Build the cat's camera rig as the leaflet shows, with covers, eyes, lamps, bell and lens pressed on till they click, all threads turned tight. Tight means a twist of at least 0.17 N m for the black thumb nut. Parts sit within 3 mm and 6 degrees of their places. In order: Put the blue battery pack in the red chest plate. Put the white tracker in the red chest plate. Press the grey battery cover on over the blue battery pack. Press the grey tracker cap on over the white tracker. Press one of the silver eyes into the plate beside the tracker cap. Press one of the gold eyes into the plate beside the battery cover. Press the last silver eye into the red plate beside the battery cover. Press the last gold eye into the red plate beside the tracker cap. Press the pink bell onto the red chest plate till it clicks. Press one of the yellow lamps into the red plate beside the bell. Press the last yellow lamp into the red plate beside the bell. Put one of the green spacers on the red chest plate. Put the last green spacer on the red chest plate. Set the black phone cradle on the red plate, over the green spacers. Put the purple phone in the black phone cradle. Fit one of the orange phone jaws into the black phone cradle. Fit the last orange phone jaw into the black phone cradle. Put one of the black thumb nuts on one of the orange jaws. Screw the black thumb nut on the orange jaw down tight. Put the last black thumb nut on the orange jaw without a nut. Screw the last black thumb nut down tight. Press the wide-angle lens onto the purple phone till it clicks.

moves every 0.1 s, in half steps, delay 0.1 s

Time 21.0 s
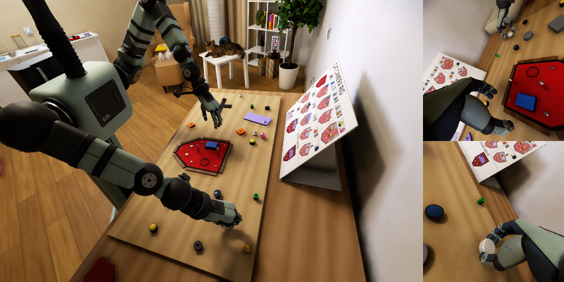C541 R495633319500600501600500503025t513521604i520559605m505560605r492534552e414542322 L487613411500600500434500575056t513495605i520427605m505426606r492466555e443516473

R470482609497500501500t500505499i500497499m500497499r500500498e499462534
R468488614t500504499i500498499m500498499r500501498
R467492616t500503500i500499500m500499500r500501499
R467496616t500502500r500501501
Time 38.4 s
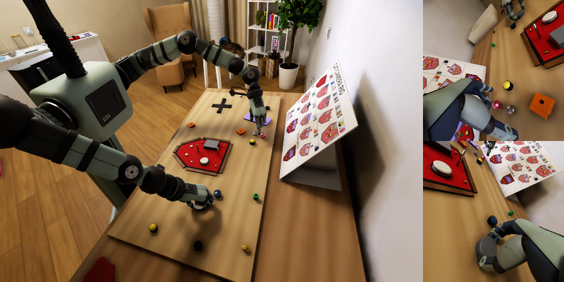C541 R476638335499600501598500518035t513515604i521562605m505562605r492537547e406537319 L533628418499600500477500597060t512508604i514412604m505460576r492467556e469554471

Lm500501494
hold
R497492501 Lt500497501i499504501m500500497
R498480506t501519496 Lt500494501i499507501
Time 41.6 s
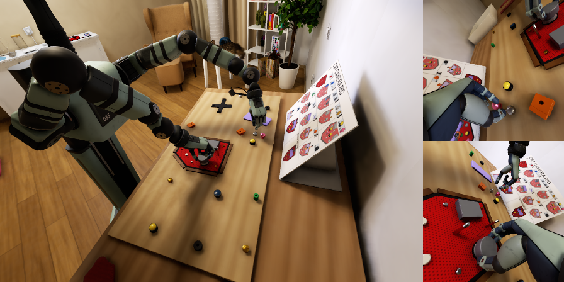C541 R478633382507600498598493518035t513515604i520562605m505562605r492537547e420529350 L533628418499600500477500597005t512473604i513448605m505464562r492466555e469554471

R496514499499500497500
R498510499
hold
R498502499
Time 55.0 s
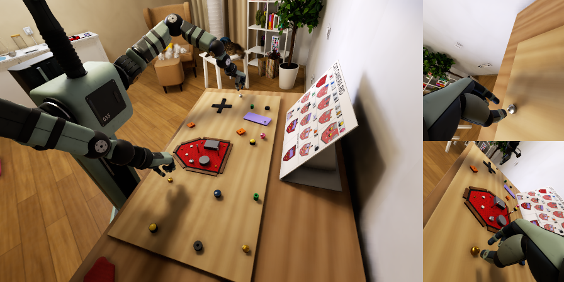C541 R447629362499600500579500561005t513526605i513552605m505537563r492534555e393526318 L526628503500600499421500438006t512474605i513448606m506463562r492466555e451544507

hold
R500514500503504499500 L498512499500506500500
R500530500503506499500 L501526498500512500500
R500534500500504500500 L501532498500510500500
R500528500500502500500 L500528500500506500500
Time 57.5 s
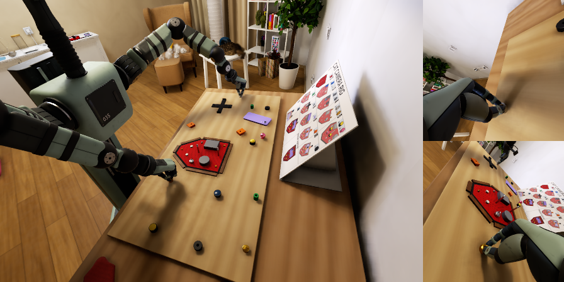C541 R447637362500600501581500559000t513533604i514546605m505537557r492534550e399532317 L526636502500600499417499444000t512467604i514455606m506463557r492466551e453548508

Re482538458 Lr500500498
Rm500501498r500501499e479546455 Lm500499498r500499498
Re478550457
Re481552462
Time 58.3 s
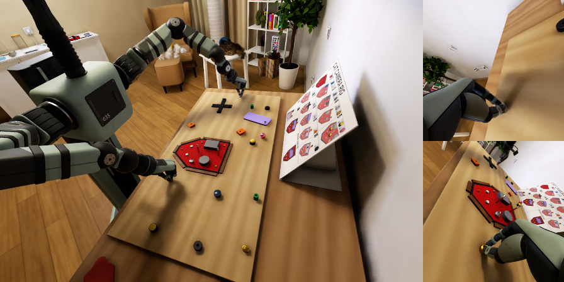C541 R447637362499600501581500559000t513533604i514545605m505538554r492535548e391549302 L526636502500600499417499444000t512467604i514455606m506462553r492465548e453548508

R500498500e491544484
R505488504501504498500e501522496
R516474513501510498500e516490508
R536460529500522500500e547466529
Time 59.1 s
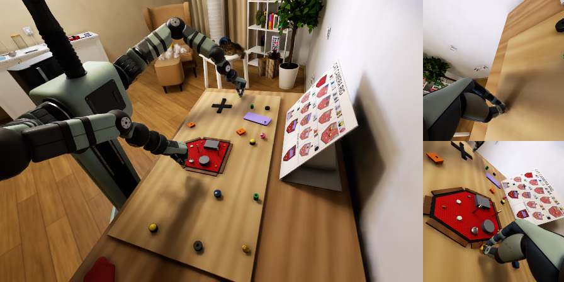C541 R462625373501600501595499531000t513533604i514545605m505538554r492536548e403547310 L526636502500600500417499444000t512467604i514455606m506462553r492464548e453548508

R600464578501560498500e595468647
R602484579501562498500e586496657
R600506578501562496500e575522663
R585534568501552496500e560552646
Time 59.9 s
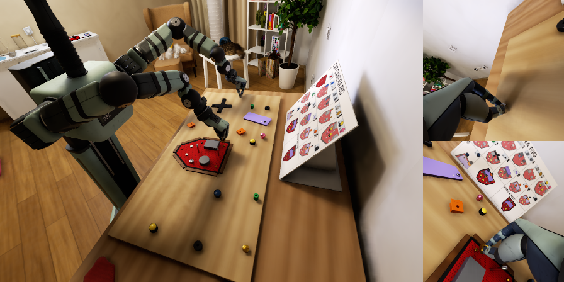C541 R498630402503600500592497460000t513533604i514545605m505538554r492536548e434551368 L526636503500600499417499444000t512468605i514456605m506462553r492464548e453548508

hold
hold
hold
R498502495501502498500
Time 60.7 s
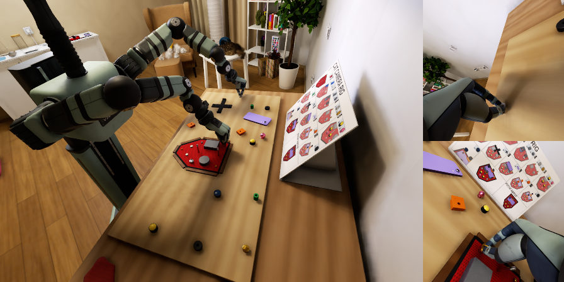C541 R499634401504600501591497458000t513533604i514545605m505538554r492536548e435555369 L526636502500600499417499444000t512468605i514456605m506462553r492464548e453548508

R498510499
R498510499
R496510499
R496512499
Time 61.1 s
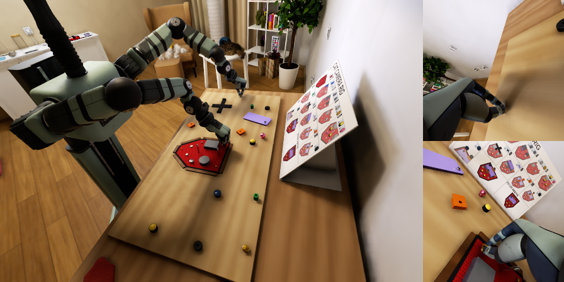C541 R499635401505600501591496458000t513533604i514545605m505538554r492536548e435556370 L526636502500600499417499444000t512468605i514456605m506462553r492464548e453548508

R496514499
R496516499
R496518499
R496518499
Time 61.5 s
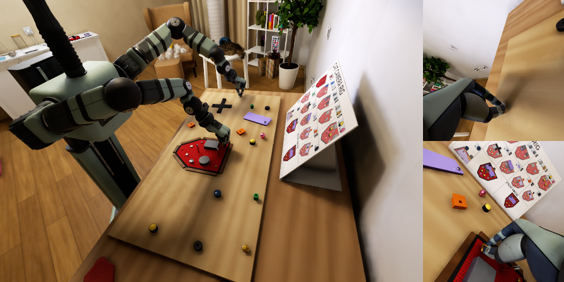C541 R499636401505600501591496458000t513533604i514545605m505538554r492536548e435556370 L526636502500600499417499444000t512468605i514456605m506462553r492464548e453548508

R496516499t501507498i501494498m500500501r500500501
R496508499t501504499i501497499m500499502r500499502
R496502499t500498500i500503500m500499503r500499504
R496500499t500494500i499506500m500500505r500500506
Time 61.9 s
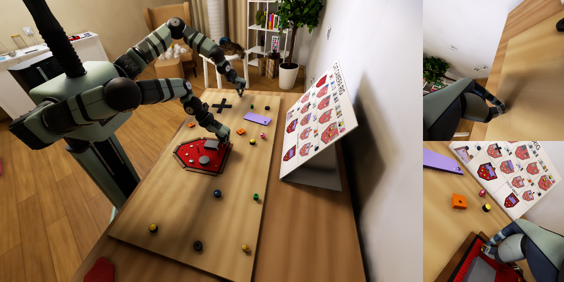C541 R499636401505600501591496458000t513533604i514545605m505537555r492535549e435556370 L526636502500600499417499444000t512468605i514456605m506462553r492464548e453548508

Rt500493500i499507500m500500503r500499505
Rt500493500i499507500m500500502r500499504
Rt500496500i500503500m500500502
R498494499t500499500 L496496499
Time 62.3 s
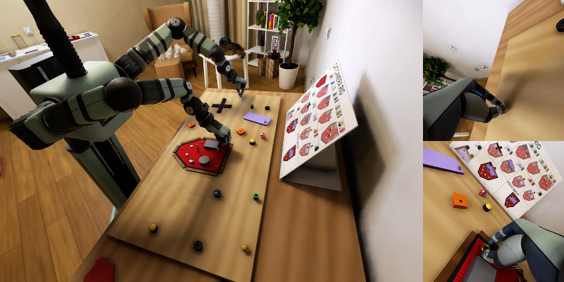C541 R499636401504600501591497458006t513526604i513553605m505537559r492534555e435556370 L526636502500600499417499444000t512468605i514456605m506462553r492464548e453548508

R499474497i500499500m500500502 L495486496
R497452490t500501500 L491472486500504500500
R494440457m500500501 L476466463501510498500t502492497
R494440418m500500501 L460466437501516498500e488482504
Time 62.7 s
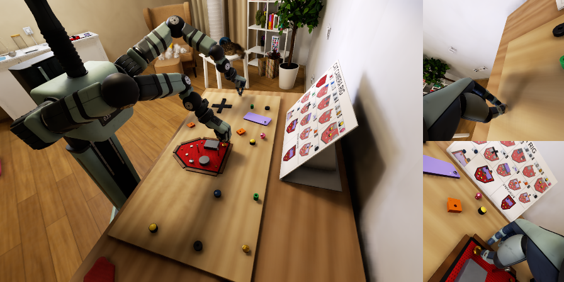C541 R499629400504600501591497458006t513526604i513552605m505537561r492534555e434552369 L525633500500600499416499446000t512468605i514456605m506462553r492464548e452546508

R494456390 L448470413500522500500
R494474379501500503500 L441478399500524500500
R495484376e472492407 L439482394501526498500
R496490374499500502500e469502410 L438486391500528500500
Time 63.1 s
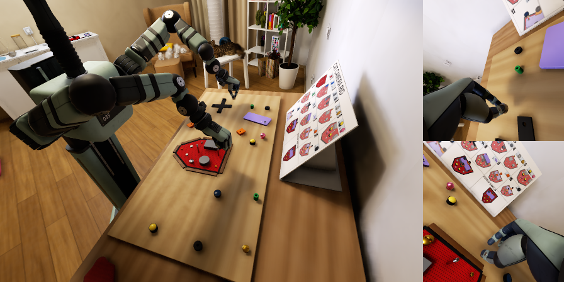C541 R498621376503600501591497458005t513526604i513552605m505537562r492534555e429544350 L514627481501600500408501461000t513468604i514456605m506462553r492464548e449541508

R496496374e468506418 L436488391500528500500
R494500375499500502500e464508423 L434490390500528500500
R494504375 L434494390498528499500
R494508373499502502500 L434496390498528499500
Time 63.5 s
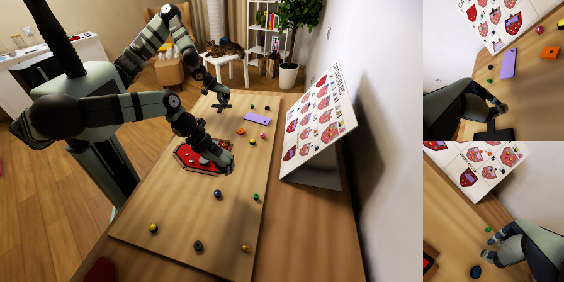C541 R498620348502600501591499458005t513526604i513552605m505537562r492534555e421544330 L501625456502600500402502482000t513468604i514456605m506462553r492464548e451534498

R496510374 L436498391500528500500
R497512378 L436502391500528500500e514486409
R495514388499500502500 L435504393498528499500e511492406
R494512401 L434508394498528499500e507496402
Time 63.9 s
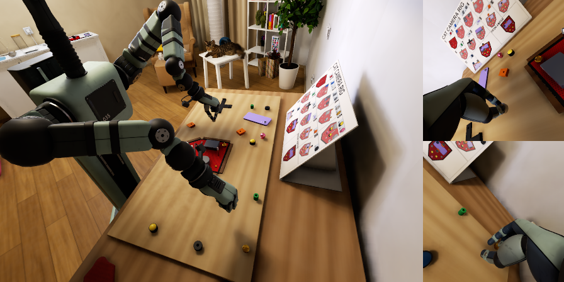C541 R497623320501600500590500457005t513526604i513552605m505537562r492534555e413548318 L487625432502600500400502503000t513468604i514456605m506462553r492464548e455529479

R497510426 L441514404498526499500e503504405
R498508452 L451520418498522499500e503512417
R497504475 L467524446498514499500e506518440
L482526474498508499500
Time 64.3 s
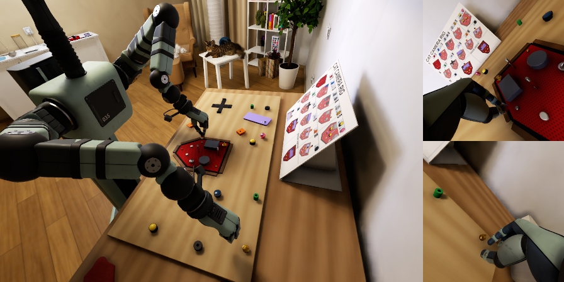C541 R497626305500600500590500457005t513526604i513552605m505537562r492534555e410551313 L475629412503600499402503521000t513468604i514456605m506462553r492464548e455529458

L492516493
R500496506 L497506501
hold
hold
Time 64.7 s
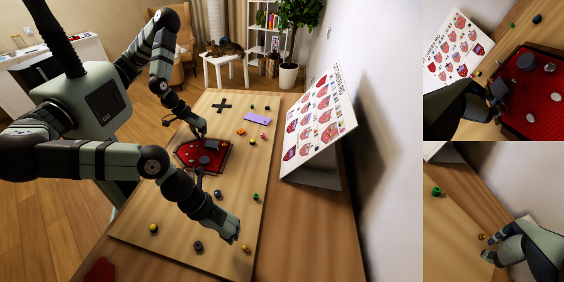C541 R497626305500600500590500457005t513526604i513552605m505537562r492534555e410551313 L474632409503600498403504523000t513468604i514456605m506462553r492464548e456531453

hold
hold
R499498504 L499498504
R500498506 L500498506
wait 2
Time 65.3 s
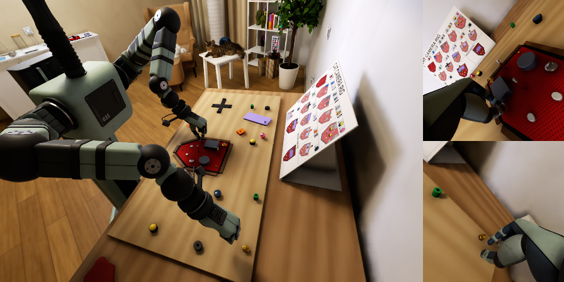C541 R497626306500600500590500457005t513526604i513552605m505537562r492534555e410551313 L474632410503600498403504523000t513468604i514456605m506462553r492464548e457531453

hold
L499504502501504498500
L499510502501508496500
L499512502
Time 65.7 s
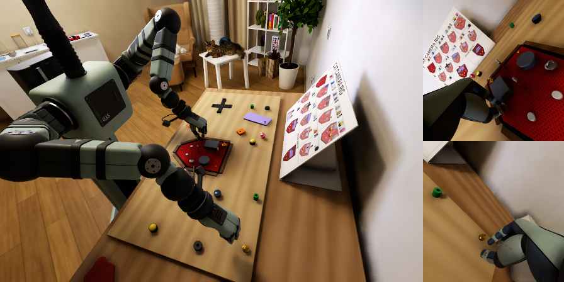C541 R497626306500600500590500457005t513526604i513552605m505537562r492534555e410551313 L475633410504600498403504525000t513468604i514456605m506462553r492464548e457532453

L499510502
L497510501
L497510503
L497510503
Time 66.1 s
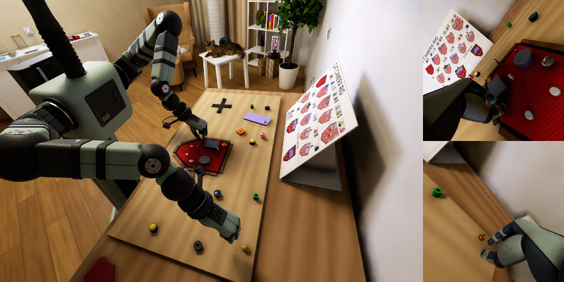C541 R497626306500600500590500457005t513526604i513552605m505537562r492534555e410551313 L475635410505600499404505526000t513468604i514456605m506462553r492464548e458534452

L499514504
L499516504
L499518504
hold
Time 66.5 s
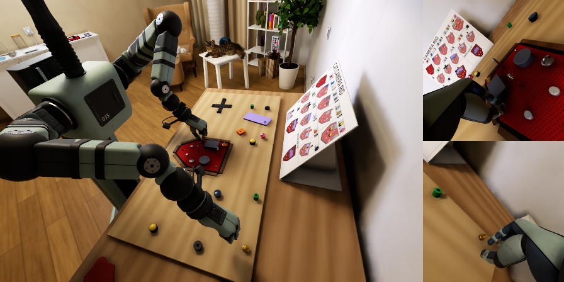C541 R497626306500600500590500457005t513526604i513552605m505537562r492534555e410551313 L475635410505600498404506526000t513468604i514456605m506462553r492464548e458534452

Lt500492498m500501501r500500501
L499508504t501495499i501504499m500501503r500501502
L499500504t500501500i500497500m500501506r500502505
Lt500505500i499493500m500501507r500502506
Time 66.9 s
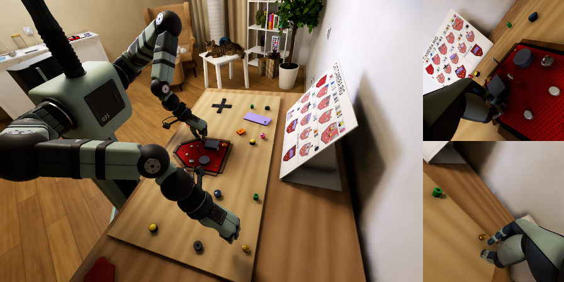C541 R497626306500600500590500457005t513526604i513552605m505537562r492534555e410551313 L475635410505600499404505526000t513468604i514456606m506463555r492465549e458534452

Lt500506500i499492500m500500505
Lt500506500i499492500m500500503r500500503
L497498503i500497500
Ri500501500 Lt500502500
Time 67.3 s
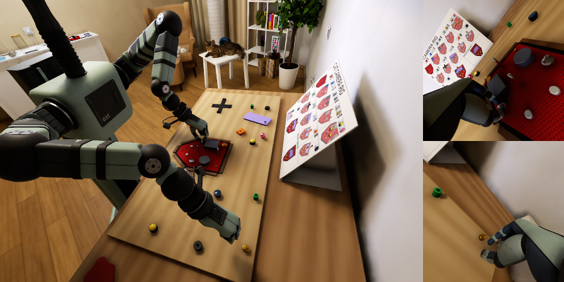C541 R497626306500600500590500457005t513526604i513552605m505537562r492534555e410551313 L475635410505600499404505526006t513474604i513448605m506464562r492466555e458534452

R504498500500510500500 Lt500499500
R510500497500522500500
R519502497500534500500
R524504492499546502500
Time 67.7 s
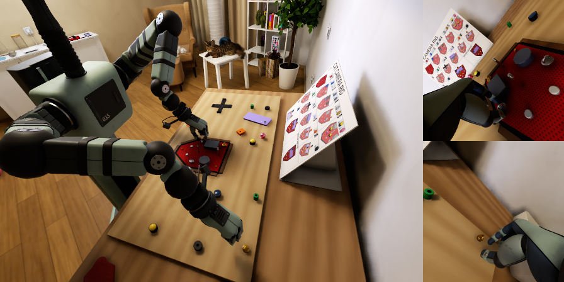C541 R499626305500600500585500447006t513526604i513553605m505537562r492534555e412552315 L475635410505600499404505526006t513474604i513448605m506464562r492466555e458534452

R530504490499554502500
R530506490500554500500
R522506494500546500500
R516508493499536502500
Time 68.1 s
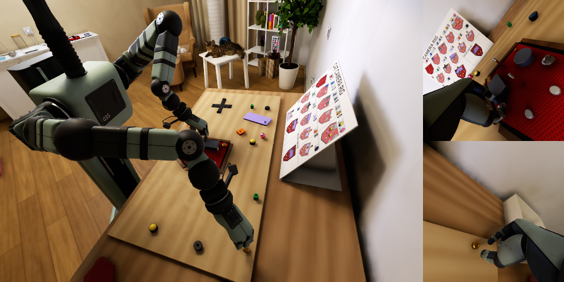C541 R505627302500600501559501419006t513526604i513553605m505537562r492534555e425557329 L475635410505600499404505526005t513473604i513448605m506464562r492466555e458534452

R510512491500530500500e549572588
R507512494501524498500e533568573
R506498500498514499500e518554552
R502492505498506499500
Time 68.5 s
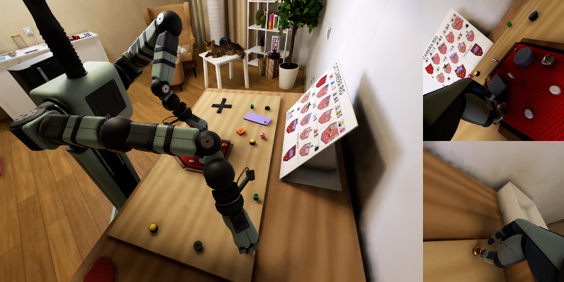C541 R509630301500600502541502409006t513526604i513553605m505537562r492534555e434570346 L475635410505600499404505526005t513473604i513448605m506464562r492466555e458534452

hold
hold
hold
hold
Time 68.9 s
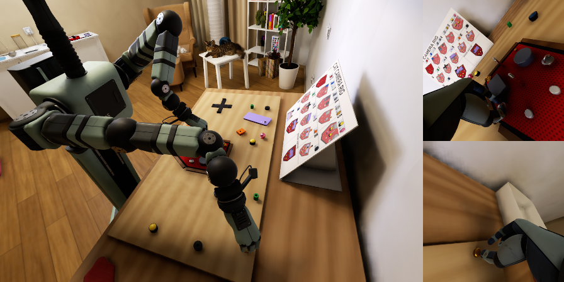C541 R509629301500600501539501408006t513526604i513553605m505537562r492534555e435573349 L475635410505600499404505526005t513473604i513448605m506464562r492466555e458533452

hold
Re500490494
hold
hold
hold
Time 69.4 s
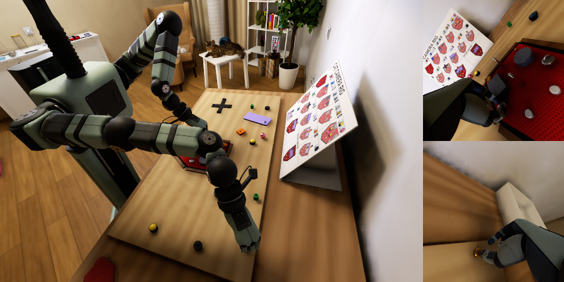C541 R509629301500600501540501408006t513526604i513553605m505537562r492534555e435572349 L475635410505600499404505526005t513473604i513448605m506464562r492466555e458534452

R490514498498496499500 L498482499
R486526497498490499500 L504466500500502500500
R486528499500492500500 L534466501500506500500
R489524500500496500500 L568476501499512502500
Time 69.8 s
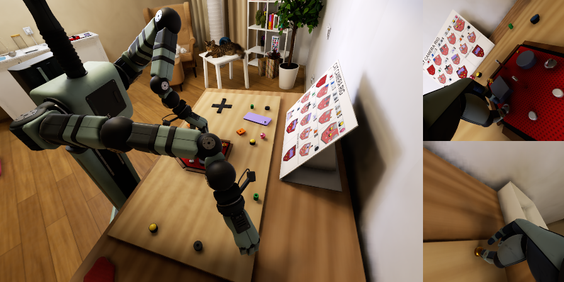C541 R509632301500600500543500410006t513526604i513553605m505537562r492534555e434569345 L475631410505600499404505527005t513473604i513448605m506464562r492466555e456531455

R495522502 L591488504501516503500
R499512504t500501500i500499500 L599496505501518503500
R497504503t500504500i500496500 L597498504499518502500e521538551
L595496503500518500500e521538534
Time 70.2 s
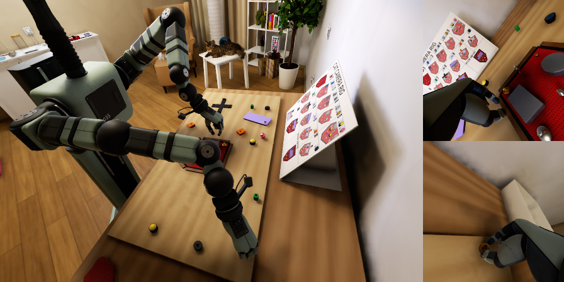C541 R508637301500600500544501410006t513527604i513553605m505537562r492534555e434571343 L493628411502600499407503537005t513473604i513448605m506464562r492466555e460534470

Rt500504500i500496500 L594498503502518501500
Rt500504500i501496500 L596500501500518500500
Rt500504500i501496500 L597502500500518500500
Rt499500500i500498500 L594500501502518501500
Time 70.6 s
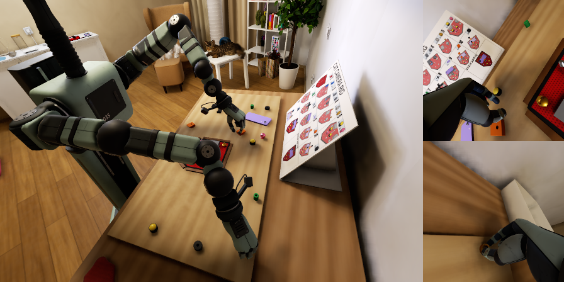C541 R508637301500600500544500410000t513531604i513549605m505537562r492534555e434571344 L515628411501600499413501549005t513473604i513448605m506464562r492466555e463541475

Rt500504498i500495498r500500499 L584498501500516500500
Rt501507497i501492497m500500497r500500497 L573498501500514500500
Ri501493497 L556498501500510500500
Rt501508498 L537498499500506500500
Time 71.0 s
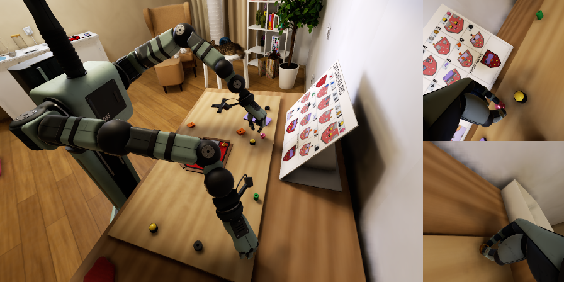C541 R508637301500600500544500410000t513532604i514547605m505537561r492534554e434570344 L534629412500600500420500560005t513473604i513448605m506464562r492466555e467549469

Rm500500497r500500498 L517498500
Ri501494498r500500498
Rt501506498m500500497r500500498
hold
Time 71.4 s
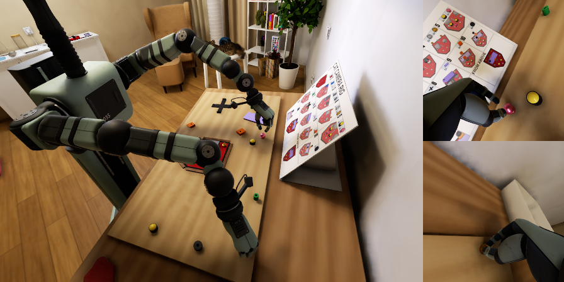C541 R508637301500600500544500410000t513533604i514546605m505537557r492534551e434570343 L540629412499600500421500562005t513473604i513448605m506464562r492466555e468552466

Rm500500498r500500498
hold
R491500501t501507498m500500498r500501498
R489502500 L496498499
hold
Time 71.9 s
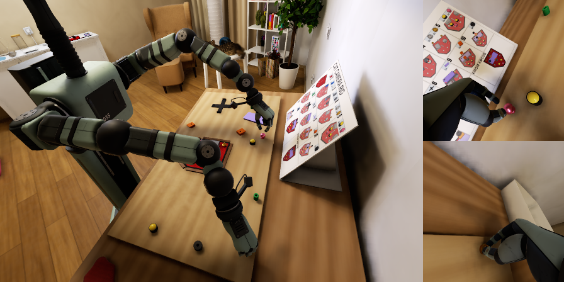C541 R508637301500600500544500410000t513533604i514546605m505537554r492534549e434570343 L540628412499600500421500562005t513473604i513448605m506464562r492466555e468552466

hold
Rr500501499
Lt500502500i500498500m499500501
Lt499510502i500488502m499499511
Lt500523502i501476502m498486531
Lt500531499i503470499m498466539
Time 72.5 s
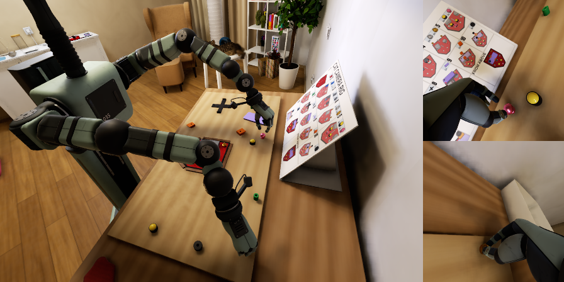C541 R508637301500600500544500410000t513533604i514547605m505537554r492536547e433569343 L540628412499600500421500562014t512479605i513440607m505464569r492466555e468552466

Lt501527497i506476497m499454529
Lt500517497m502463514
Li504493498m502476502
hold
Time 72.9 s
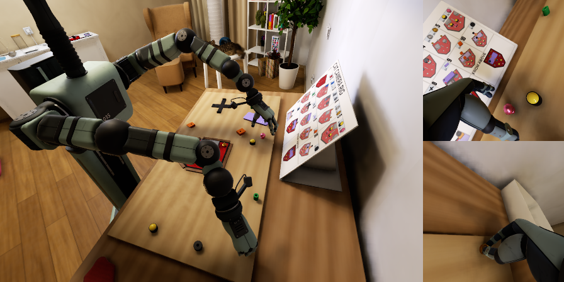C541 R508637301500600500544500410000t513533604i514547605m505537554r492536547e433569343 L540628412499600500421500562081t513509604i519413605m504418606r492466555e468552466

hold
R491498501 Li500501500m500499500
R490488503500498500500 Lt500497501i500504501m500504500
R489474511 Lt500493501i500507500m500508500
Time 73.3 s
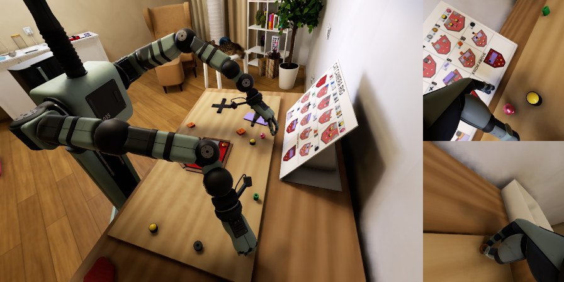C541 R507637301499600500545500410000t513533604i514546605m505537554r492536547e433569342 L540629412499600500421500562081t512510603i520414605m505411605r492466555e468552466

R484466535500494500500 Lt500490501i500507499m500510500
R479466565500488500500t501503499i500496499r500500501 Lt500489500i500507499m500511500
R475470591500484500500t501502499i500497499m500500501r500500502 Lt500489500i500507499m500511500
R472476609500480500500m500500502 Lt500489500i500508500m500511500
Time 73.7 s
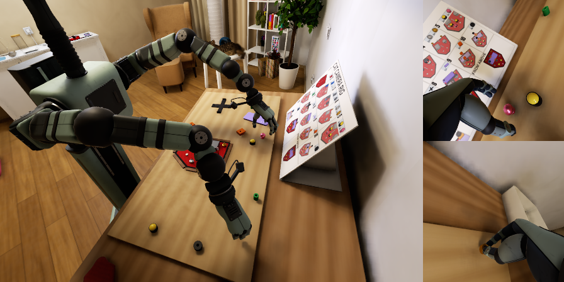C541 R505630311500600500550500414000t513533604i514546605m505537554r492536548e430557338 L540628412499600500421500562063t512499604i520424605m505423605r492466555e468551466

R469484617500478500500r500499502 Lt500489500i500510500m500511500
R468490619500478500500m500500502 Lt500489500i500511500m500511500
R469494621502478501500 Lt500497500i500502500m500501500
R469496621502478501500 Lt501493499i500503500m500503499r500500498
